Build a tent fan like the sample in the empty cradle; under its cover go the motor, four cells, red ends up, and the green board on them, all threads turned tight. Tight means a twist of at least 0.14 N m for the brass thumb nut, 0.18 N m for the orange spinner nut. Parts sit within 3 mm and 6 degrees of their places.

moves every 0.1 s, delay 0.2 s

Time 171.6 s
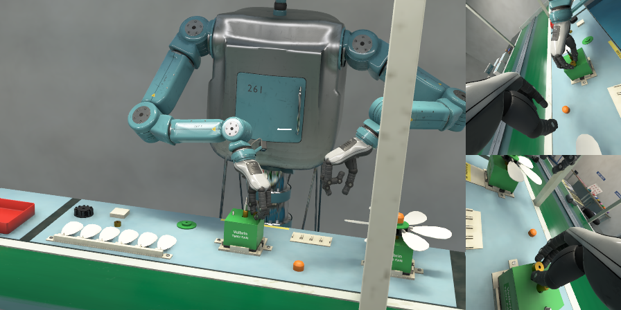C519 R525682672500600501527501404013t515533624i523562625m506560625e453642727 L572656651500600499597500524016t515475624i516432625m507456574e654613697

R501499499499557501500m500495498
R500499499499556501500t503516495i499493498m500495498e558507502
R500499499499552500500m500494498
R500499499499534500500e538501503
R499500500500514501500
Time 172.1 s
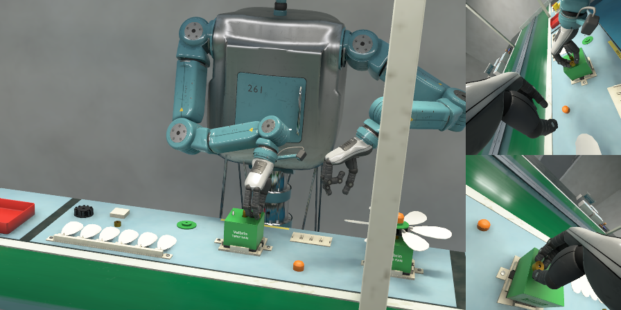C519 R525682672501600500434501424010t514535624i524562625m506559624e480649729 L572656651500600499597500524016t515475624i516432625m507456574e654613697

R499500500
Rt503514495m500495498
Rt503513495i498494498m500496498
Rt502507498i499497499m500498499
R499498499500499500500t500501500i501500500m499500500
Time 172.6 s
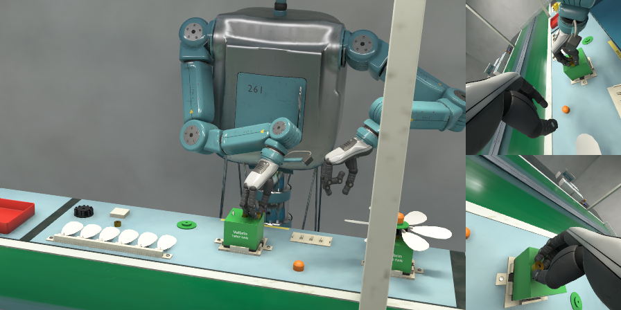C519 R525682672500600500425500433010t514535624i524562625m506559624e485649730 L572656651500600499597500524016t515475624i516432625m507456574e654613697

R500498499500487500500t500499500i501501500m500501500e483497494
R500498499500466500500t500499500i500502500m500502500e459495490
R500500499500451500500t500499500i500503500m500503500
R500500500500445500500i500501500m500502500e441489493
R500500501501444500500t499502499i500499500
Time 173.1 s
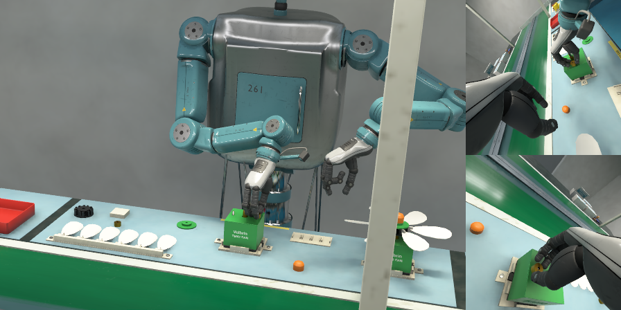C519 R525681672500600500458500409017t515530625i524564625m506561624e472648728 L572656651500600499597500524016t515475624i516432625m507456574e654613697

R500500501501443500500
R500500501501443499500
R500500501500443499500
R500499500500456499500
R500499499500478499500
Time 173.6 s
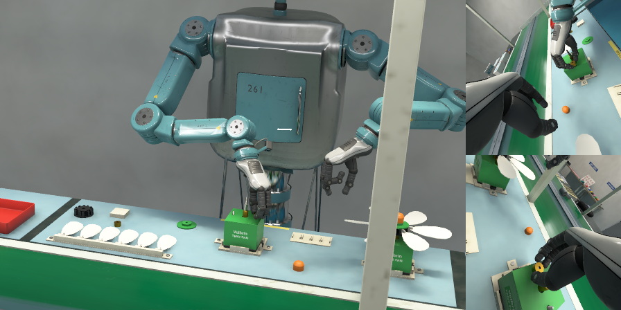C519 R525681672499600500554501416016t514531624i524563625m506562624e446636724 L572656651500600499597500524016t515475624i516432625m507456574e654613697

hold
Rt500502499
hold
R500500500t501499500i499499501m500499501
Rt501501500i499501500m500501500
R500501501500503500500t502506499i499498499m500498499
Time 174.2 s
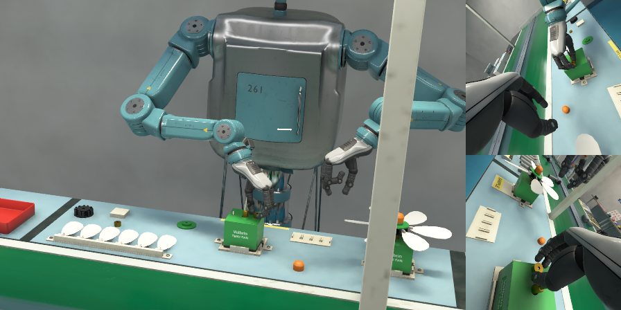C519 R525681672500600500569500428016t514531623i524563625m506562625e443633722 L572656651500600499597500524016t515475624i516432625m507456574e654613697

R500502501500522500500t502513497i499495498m500495498
R500501500500542500500t502516495i499493498m500494497
R501500500500553500500m500495498
R501500499500556500500t503514495i499493498m500495498
R500500499499557500500e553522509
